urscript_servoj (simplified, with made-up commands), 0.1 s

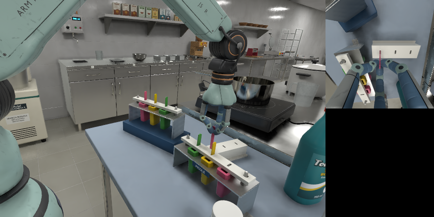R joints 36 30 90 6 53 26, 426 -318 117, 0 -1 -100, 42 -91 0, 1, tips 0 -8 147, 8 5 147, -7 4 147. Torso joints 272. Base. Camera -105 -438 380, 80 47 -36, 52 -85 4
servoj([0.6307, 0.5229, 1.5778, 0.0974, 0.9274, 0.4511])
rq_move(253)
set_thumb([0.000, -0.008, 0.147])
set_index([0.008, 0.005, 0.147])
set_middle([-0.007, 0.004, 0.147])
set_torso([0.272])
set_base([0.000, 0.000, 0.0000])

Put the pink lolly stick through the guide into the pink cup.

servoj([0.6327, 0.5034, 1.5672, 0.0954, 0.9567, 0.4526])
rq_move(255)
set_thumb([0.000, -0.004, 0.145])
set_index([0.002, 0.001, 0.144])
set_middle([-0.003, 0.002, 0.144])
